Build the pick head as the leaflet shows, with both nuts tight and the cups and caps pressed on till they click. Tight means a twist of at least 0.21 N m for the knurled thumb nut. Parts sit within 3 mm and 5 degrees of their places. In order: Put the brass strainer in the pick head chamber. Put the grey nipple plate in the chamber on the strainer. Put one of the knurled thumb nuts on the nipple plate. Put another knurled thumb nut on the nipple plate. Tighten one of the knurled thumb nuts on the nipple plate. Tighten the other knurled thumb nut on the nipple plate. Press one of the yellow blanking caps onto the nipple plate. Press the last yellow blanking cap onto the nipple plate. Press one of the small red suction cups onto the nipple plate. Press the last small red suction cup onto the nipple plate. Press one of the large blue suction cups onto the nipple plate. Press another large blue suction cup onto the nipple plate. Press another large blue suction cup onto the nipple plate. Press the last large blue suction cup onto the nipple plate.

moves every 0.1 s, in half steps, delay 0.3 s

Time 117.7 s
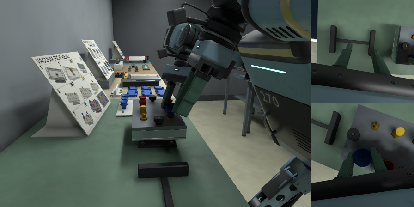C516 R511548399468591475438500578038e521498490 L512530347458591501503500600046e568492277

hold
R500492502498500500511
hold
R502496502500500500500
hold
hold
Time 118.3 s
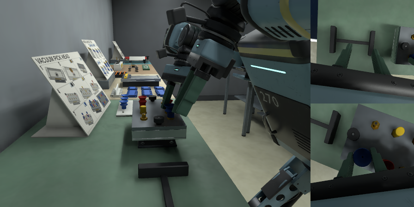C516 R511547399468591475438500578045e521498490 L512530347458591501503500600046e568492277

hold
R500486500
R498470502500500500503
R489454519500504500500
R478450542500508500500
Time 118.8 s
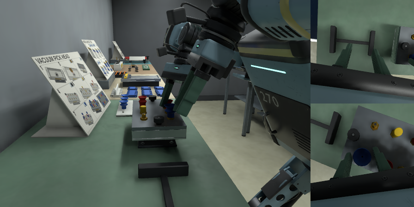C516 R511546399468591475438500578049e521497490 L512530347458591501503500600046e568492277

R465472566500512500500
R453498583500516500500e523506570
R450510590500518500500e527512572
R450510588500518500500e527518568
R450512590500518500500e530520564
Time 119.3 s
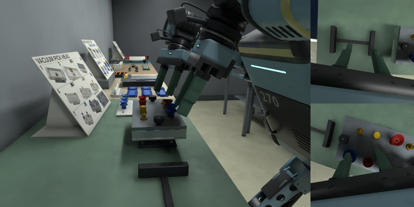C516 R505537410466591477443500582052e524494497 L512530347458591501503500600046e568492277

R448514590500520500500e532516561
R450514590502520500500
R452510591502518500500
R450512592500518500500
R450512590500518500500
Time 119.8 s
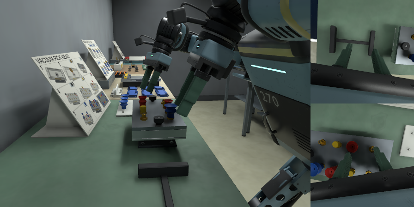C516 R491540435463591483459500591052e533498516 L512530347458591501503500600046e568492277

R450512590500518500500
R452510591500518500500e527504528
R452510591502520502500
R450510588502520502500
R452520589500518500500
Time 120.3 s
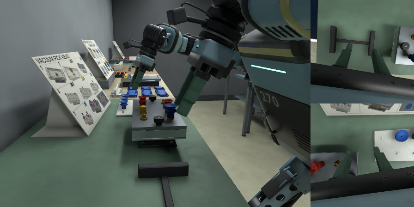C516 R477543460461592490475500597052e541504528 L512530347458591501503500600046e568492277

R455526585500518500500
R465544566500514500500
R474558545500508502500
R487554523502504502500
R495538507
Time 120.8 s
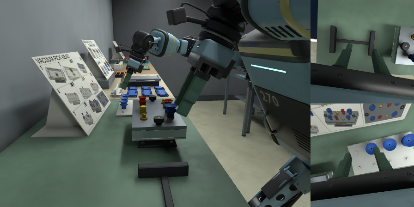C516 R464549484460591497493500600052e546506533 L512530347458591501503500600046e568492277

R500518500500500500500
hold
R500500500
hold
R500502500
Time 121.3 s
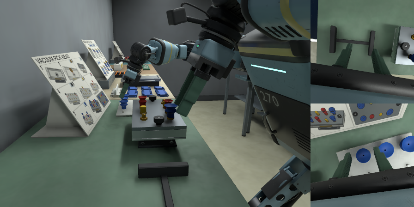C516 R462559488459591498495500600052e547511534 L512530347458591501503500600046e568492277

R500510498
R502522498
R502532498e500502500
R502538500
R500532500
R500526500
R500512500
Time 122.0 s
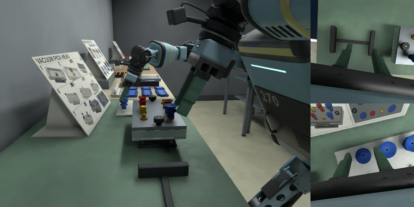C516 R462564488459591498495500600052e547512535 L512530347458591501503500600046e568492277

R500504500
hold
R500500500500500500460
R500500500500500500460
R500500500500500500460
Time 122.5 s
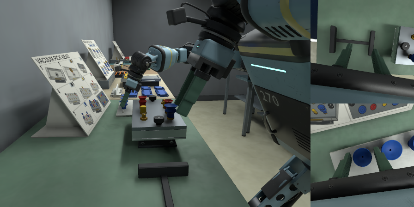C516 R462569488459591498495500600052e547514534 L512530347458591501503500600046e568492277

R500500500500500500490
R500502500500500500490
R500502500500500500490
R500502500500500500490
R500502500500500500490
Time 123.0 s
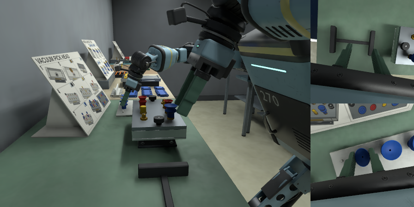C516 R462569488459591498495500600031e547514534 L512530347458591501503500600046e568492277

R500502500500500500490
R500502500500500500490
R500502500500500500490
hold
hold
R500486500
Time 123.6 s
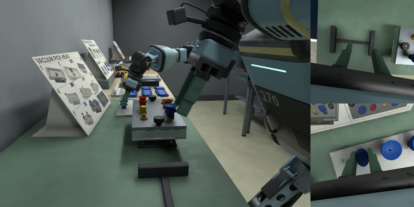C516 R462569488459591498495500600025e547514535 L512530347458591501503500600046e568492277

R502470496
R519454478500498500500
R537450460500494500500
R551448446500490500500
R559452435500490498500
R561454431500490498500
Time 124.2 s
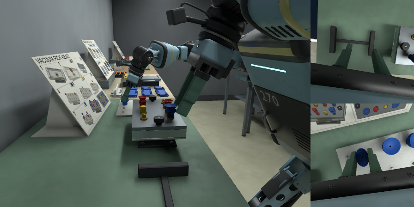C516 R465562485459591498494500600025e548512535 L512530347458591501503500600046e568492277

R561454431500488500500e493474493
R563454432500488500500e493468489
R565454432498488498500e486472482
R564454430498488498500
R561454431500490498500
